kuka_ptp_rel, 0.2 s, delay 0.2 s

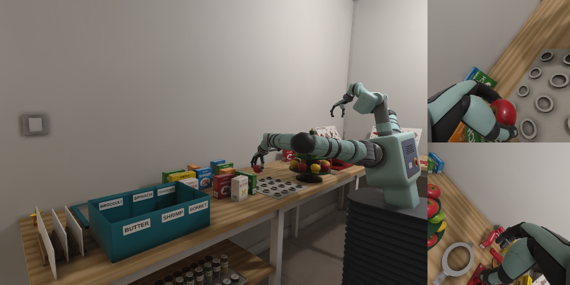R joints 127 94 -60 105 143 -124 87, 454 -298 413, 0 0 -100, 100 0 0, 51, tips 12 7 104, 18 71 105, 4 71 105. L joints 87 90 -72 100 100 -57 40, 595 352 122, 0 0 -100, -98 20 0, 45, tips 13 -9 105, 17 -66 105, 3 -68 105. Torso joints 155. Base. Camera -306 1463 479, 75 -64 -15, -65 -76 1

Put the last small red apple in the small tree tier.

R: PTP_REL {A1 -0.32, A2 0.11, A3 0.03, A4 0.20, A5 -0.23, A6 0.35, A7 -0.17}
R: GRIP(51.5)
L: PTP_REL {A1 6.89, A2 -1.07, A3 0.71, A4 -2.55, A5 10.15, A6 -7.95, A7 -5.95}
L: GRIP(30.3)
SET_torso({t1 1.1})
